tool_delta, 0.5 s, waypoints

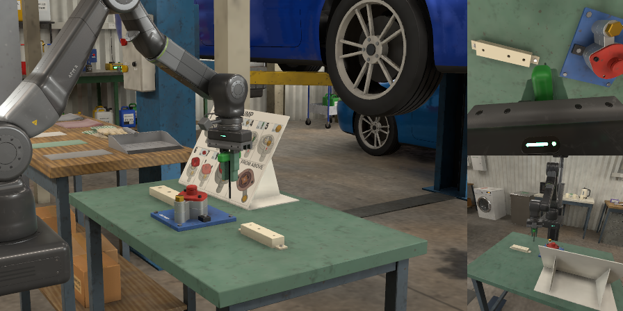R -11 352 1579, 0 100 -1, -78 1 63, 17. Base. Camera 1298, 0 19 98, 100 1 0

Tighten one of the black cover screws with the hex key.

R486582485500500383483 B500500500
